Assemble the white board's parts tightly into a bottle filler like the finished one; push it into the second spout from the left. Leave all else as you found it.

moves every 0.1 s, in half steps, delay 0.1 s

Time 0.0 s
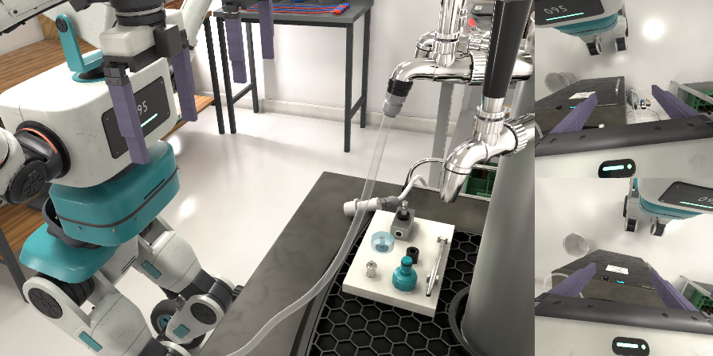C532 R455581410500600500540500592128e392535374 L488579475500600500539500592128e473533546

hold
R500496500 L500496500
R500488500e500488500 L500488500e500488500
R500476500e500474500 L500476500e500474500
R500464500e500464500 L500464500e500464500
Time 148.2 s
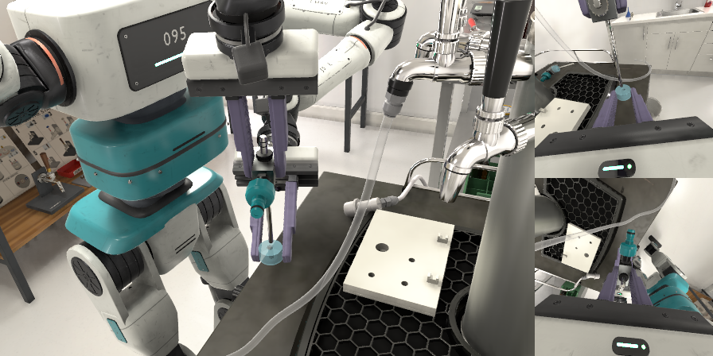C532 R492576373502597524401499512026e417509345 L491614373489544411401499512032e551565484

L508494500
L510474499
L509468497
L506472497
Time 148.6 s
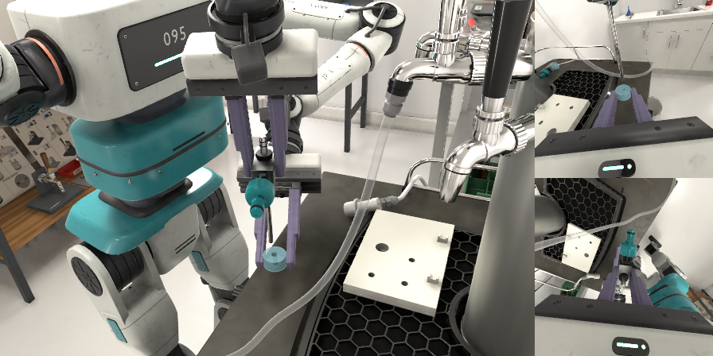C532 R492575373502597524401499512026e417509345 L493614373489544411401499512032e551566485

L501478499
L500482500
L500486500
L501484499
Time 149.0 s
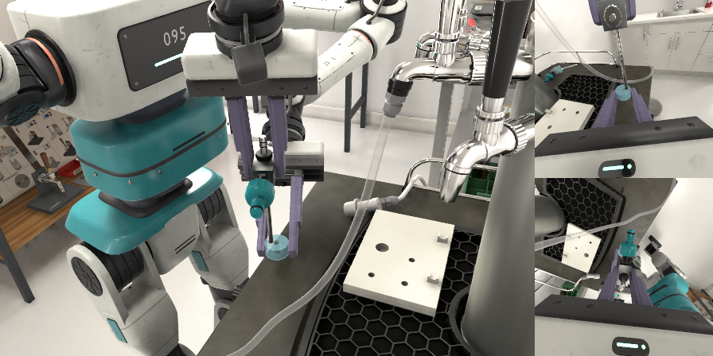C532 R492575373502597524401499512026e417509345 L493610373489545411401499512032e552561485

L500480497
L499476499
L499476499
L499478499
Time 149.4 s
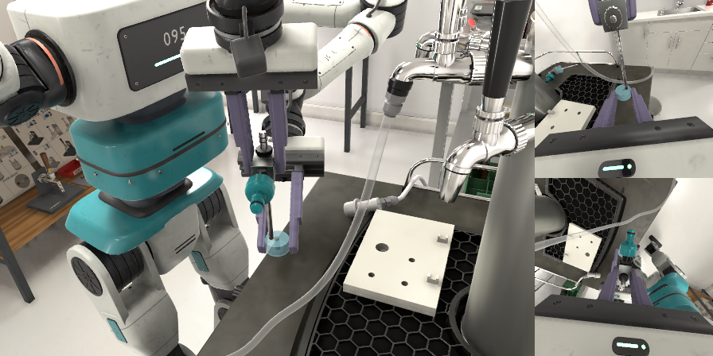C532 R492574373502597524401499512026e416508346 L494608373489546412401499512032e552558484

hold
hold
hold
L499496499
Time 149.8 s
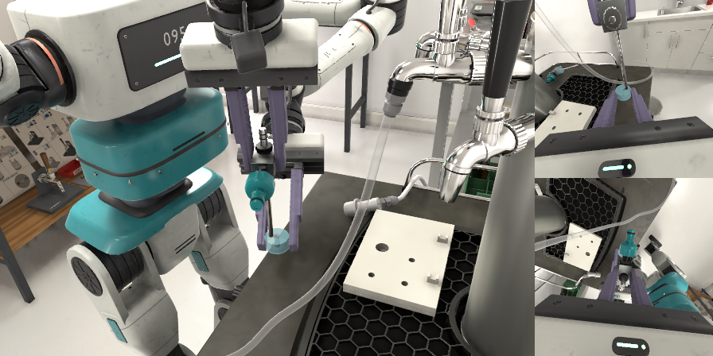C532 R492573373502597524401499512026e416508346 L494607373489547412401499512032e552557484

L499510499
L500518500
L500520503
L496516504
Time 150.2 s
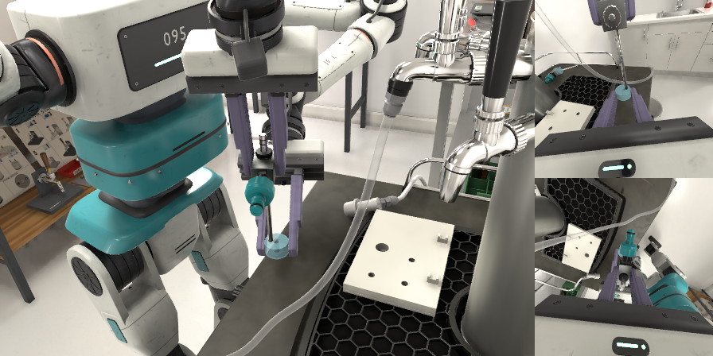C532 R492575373502597523401499512026e417508346 L493609373489544411401499512032e552561485

L491512503
L489504502
L491500503
L497498503
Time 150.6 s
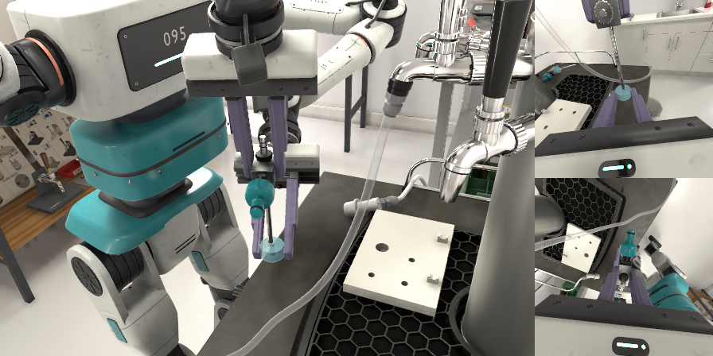C532 R492576373502597524401499512026e417509345 L492610373489544411401499512032e552563484

L500498500
hold
L500500500
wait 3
L501500501501500501500
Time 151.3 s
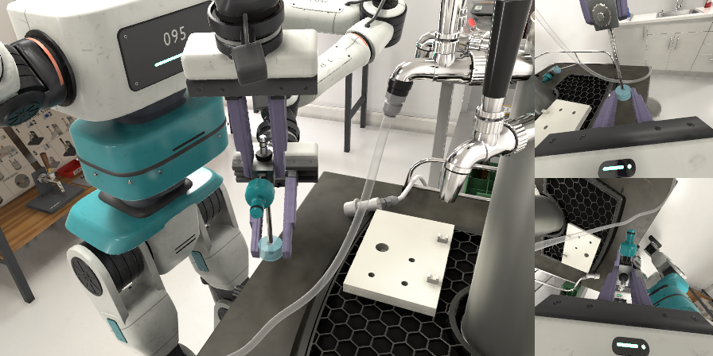C532 R492576373502597524401499512026e417509345 L491610373489544411401499512032e551562484

L501498501
hold
L500496500
hold
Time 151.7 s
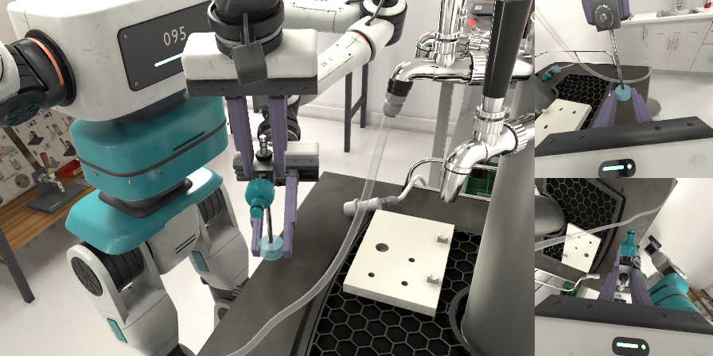C532 R492576373502597524401499512026e417509345 L492610373489545411401498512032e552562484

L500496500
R500500500500510500500
R500498500500520500500 L500498500
R500498500500528500500
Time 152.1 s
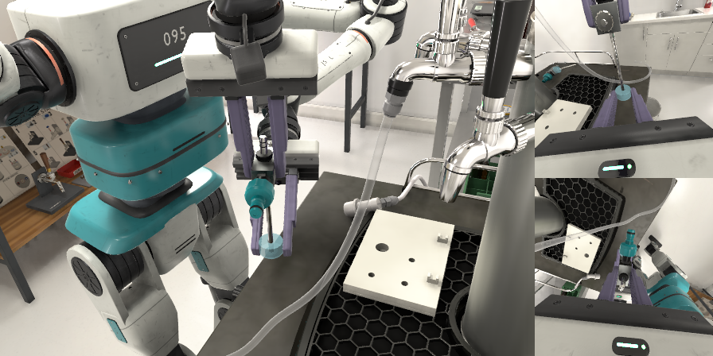C532 R492576373503597524401499515026e416509345 L492609373489545411401498512032e552561484

R500500500500532500500
R500500500500536503500
R500498500500536503500 L500498500
R500498500499536501500
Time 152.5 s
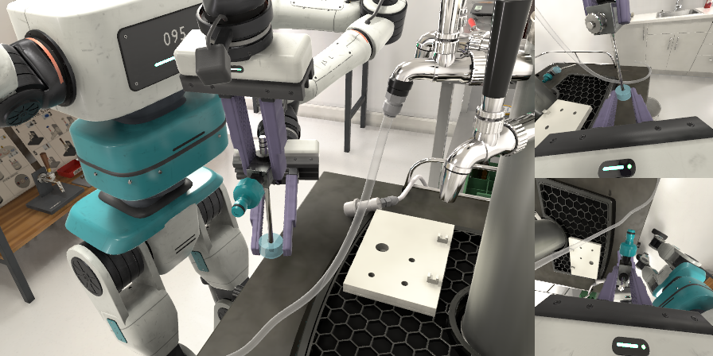C532 R492576373507597523408498538026e413507346 L492609373489545411401498512032e552561484

R499500499500536500500
R499498499500536500500
R500498500499536501500e488480517
R503498500499536501500
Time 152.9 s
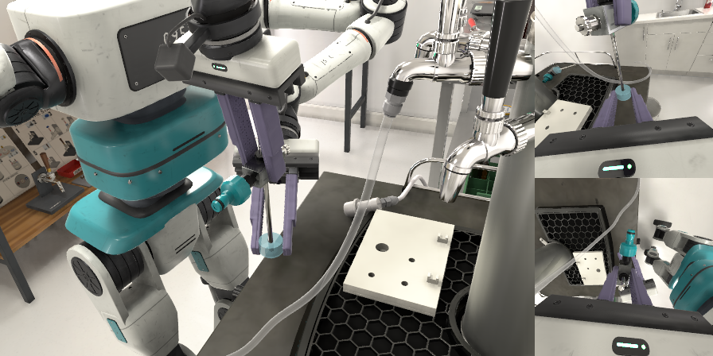C532 R492576373513597520422498562026e409504348 L492609373489545411401498512032e552561484

R500500500499534501500 L500498500
R499500499500534500500
R499500499500530500500
R500498500499518501500
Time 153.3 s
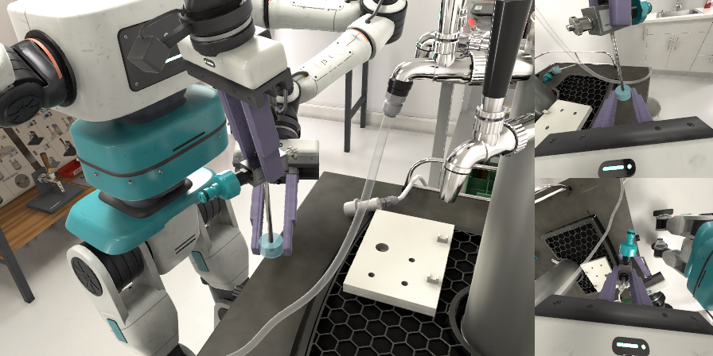C532 R492576373517597515442497581026e407500351 L492609373489545411401498512032e552561484

hold
R501500499500500500500
hold
hold
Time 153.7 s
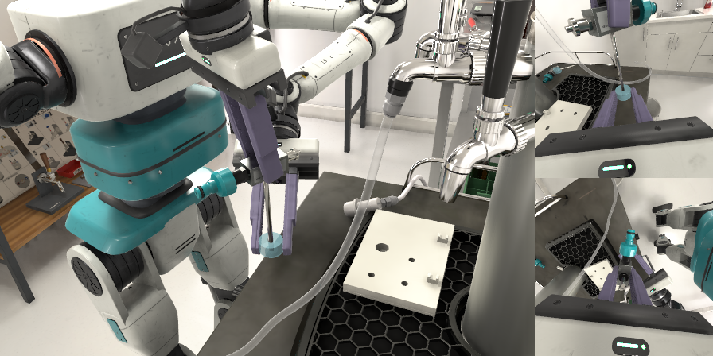C532 R492575373517598514448497586026e407499352 L492609373489545411401498512032e552561484

L501494501
L500488503503500500500
L499480501
L499474499
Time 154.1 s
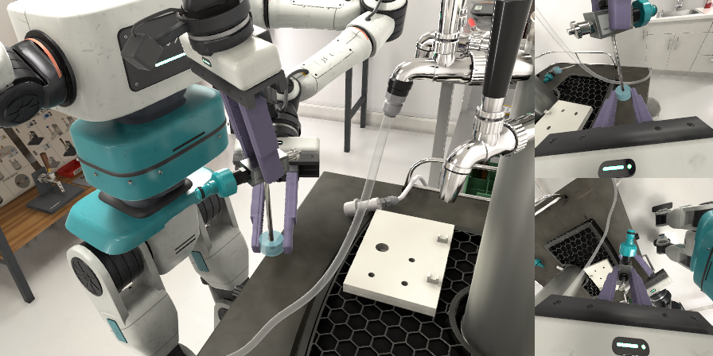C532 R492575373518597514448497586026e407500352 L492607373489546412401498512032e552559484

L500460500
L500450500
L500444500
L500444497
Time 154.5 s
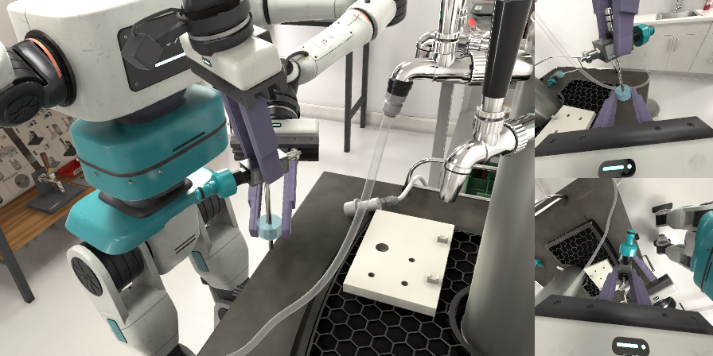C532 R492576373517598514448497586026e407499352 L492599373489546412401498512032e552551483

L500450497
L499460499
L500472500
L501480499
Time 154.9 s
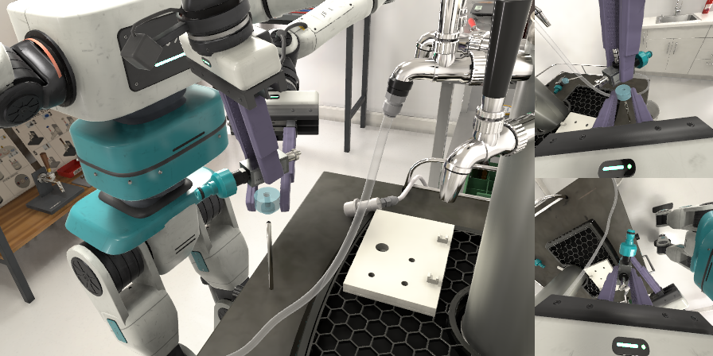C532 R492576373518598514448497586026e407499352 L492588373489546412401498512032e551541484

L501482499
L501484499
L500490500
hold
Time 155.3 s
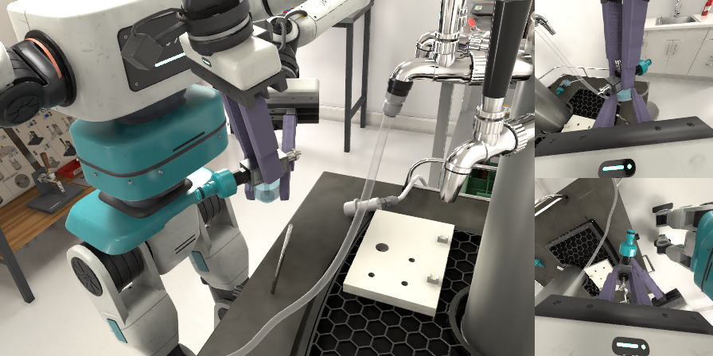C532 R492576373518598514448497586026e407499352 L492584373489546412401498512032e550537485

hold
hold
hold
hold
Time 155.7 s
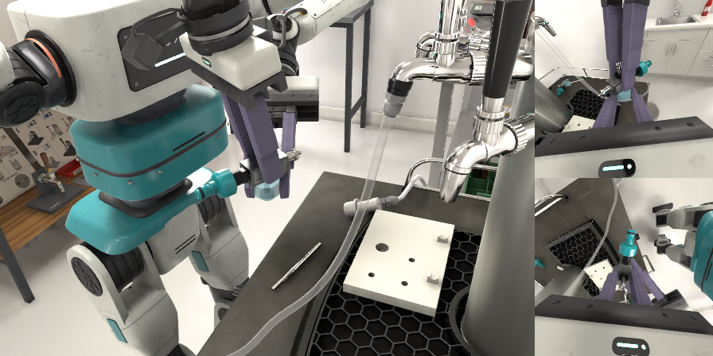C532 R492576373518598514448497586026e407499352 L492584373489546412401498512032e550537485

hold
hold
hold
hold
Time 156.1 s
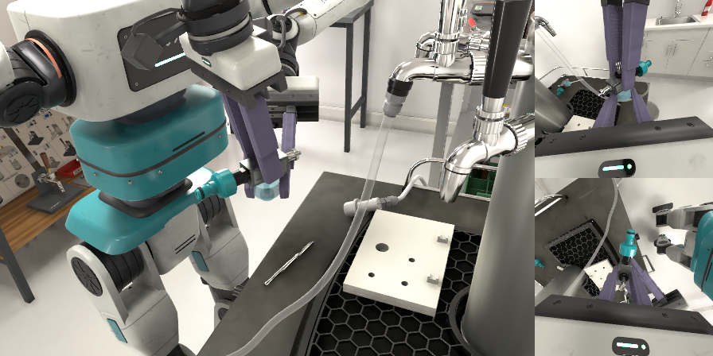C532 R492576373518598514448497586026e407499352 L492584373489546412401498512032e550537485

hold
hold
hold
hold
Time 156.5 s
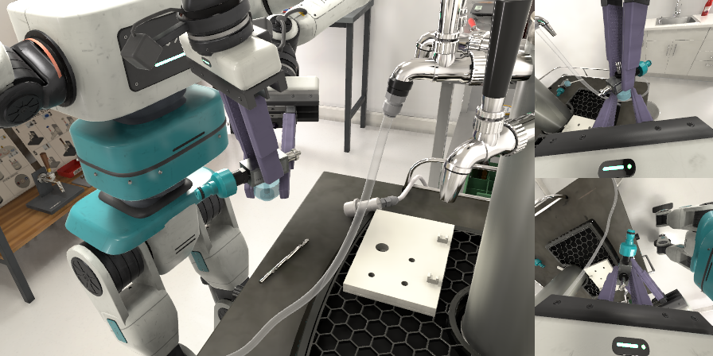C532 R492576373518598514448497586026e407499352 L492584373489546412401498512032e550537485

hold
hold
hold
hold
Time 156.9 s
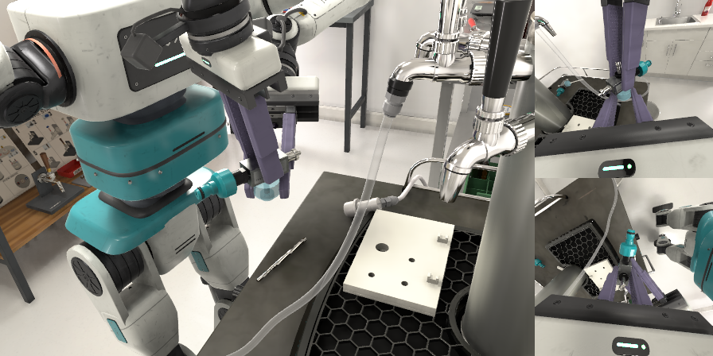C532 R492576373518598514448497586026e407499352 L492584373489546412401498512032e550537485

hold
hold
L501516507
L504534519
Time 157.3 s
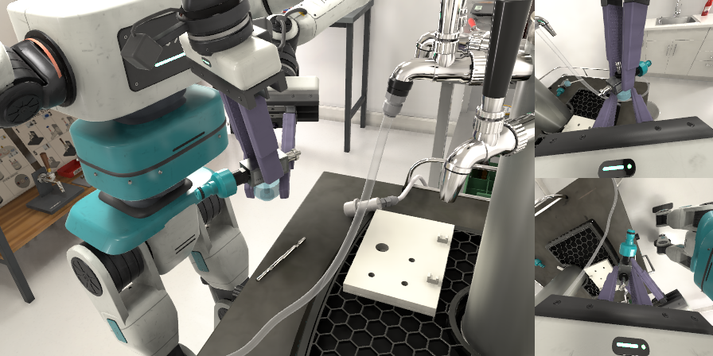C532 R492576373518598514448497586026e407499352 L492584373489546412401498512032e550537485

L508540541
L515540566500498503500
L521540581509490516500
L524536582521480532500
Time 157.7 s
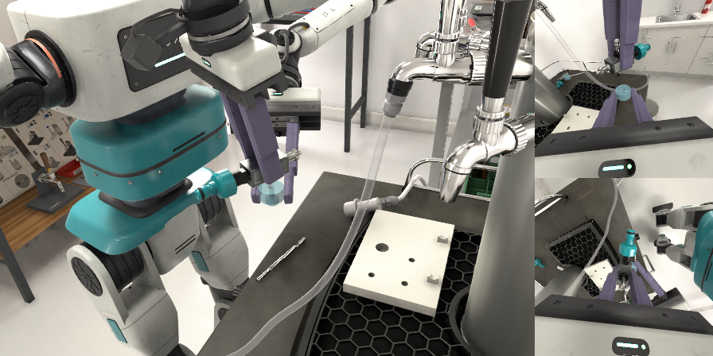C532 R492576373518597514448497585026e407499352 L494592381489546412401498511032e553545493

L522532556535468547500
L517528528543458558500
L517526512546448561500
L517526512546442558500
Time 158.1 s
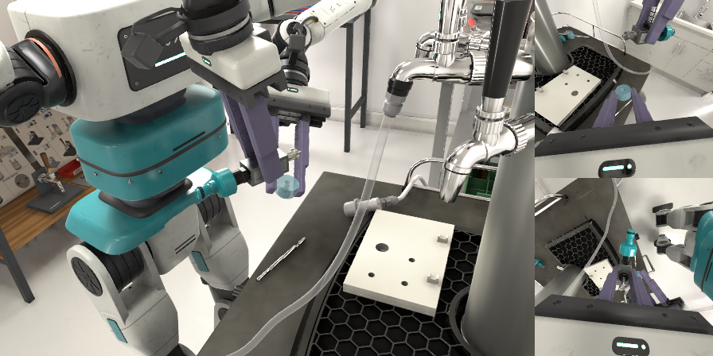C532 R492576373518598513448497586026e407499352 L498599394490561422408465484032e553543503

L515524516545438554500
L514522515545436548500
L514522515542432543500
L515522516543428537500e490482454
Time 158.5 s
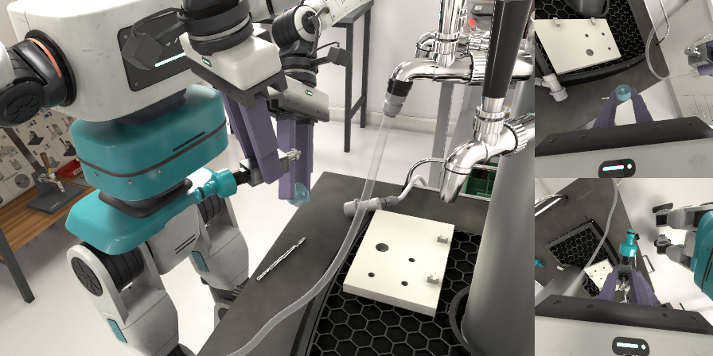C532 R492576373518598513448498586026e407499352 L502605397492581442448447433032e552539495

L516522518543426534500e486482450
L515522516543424528500e486484450
L515520516542422521500e484486447
L516520518539418516500e482486448
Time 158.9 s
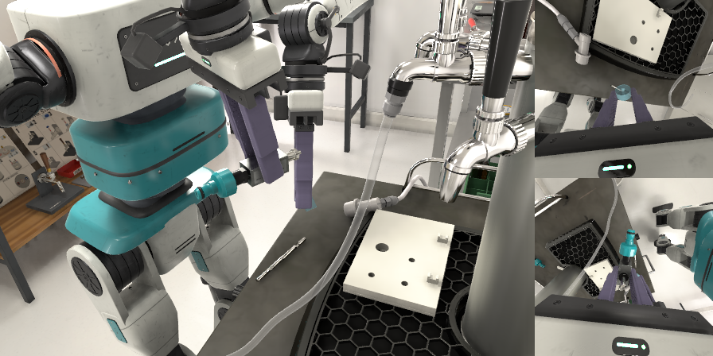C532 R492576373518598513448498586026e407499352 L505610401494594468508468406032e550536485

L518518516539416510500e479484448
L516518518539418504500
L515518516538418497500
L516516518537416493500
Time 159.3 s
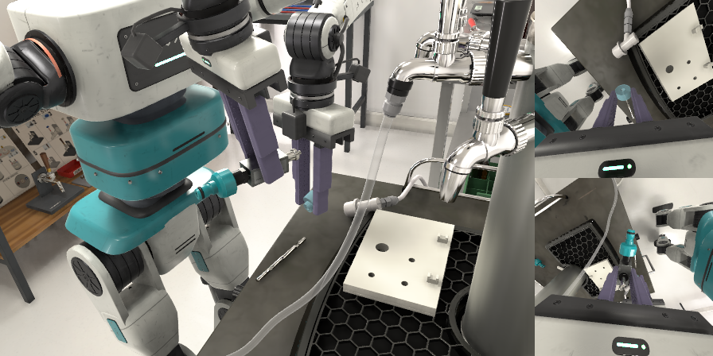C532 R492576373517598513448498586026e407499352 L509614405497600495565498424032e545533473

L516516518534418487500e468494445
L515520519533422483500e467496446
L512534519528438483500e476512457
L508548520517458486500e488522473
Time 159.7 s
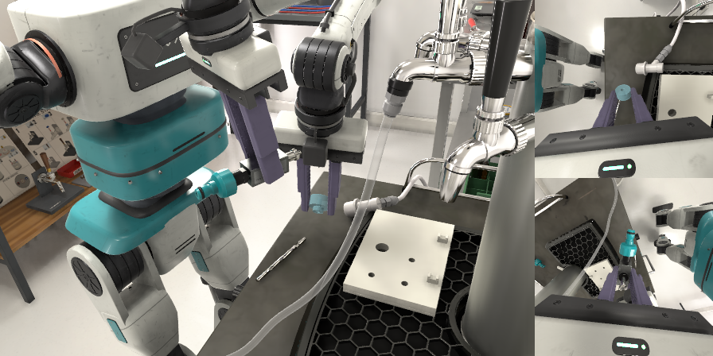C532 R492576373518598513448498586026e407499352 L512618409500598522597505478032e539532461

L504546519507480493500e498518489
L501534513
L501518507500500500500
hold
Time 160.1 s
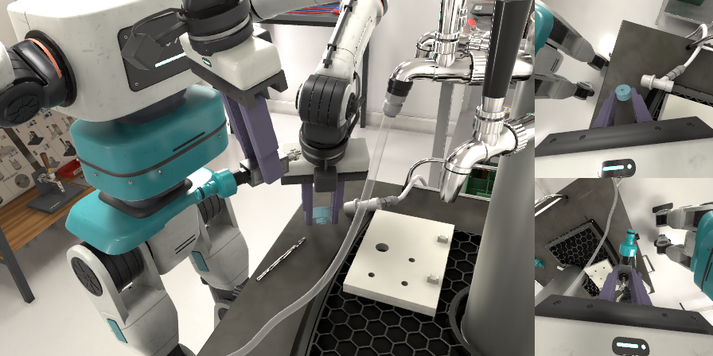C532 R492576373518598514448497585026e407499352 L513627412501595531600500498032e538536457

hold
L500502500500500500512
hold
hold
hold
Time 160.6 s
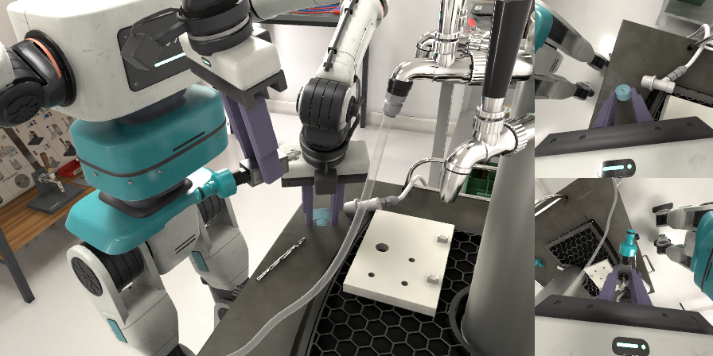C532 R492576373518598514448497586026e407499352 L513627413501595531600500498035e538537457

hold
hold
L499490496
L500474492
L495456483496504504500
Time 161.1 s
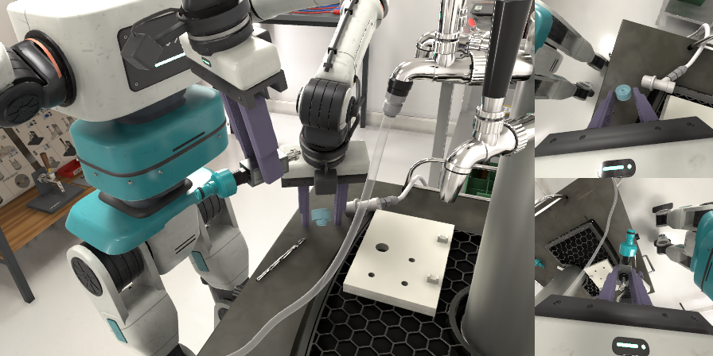C532 R492576373518598514448497586026e407499352 L513627412501595531600500498044e538536457

L488444473488512508500
L479452465475526515500
L466476463462540524500e528496545
L459494462452548525500
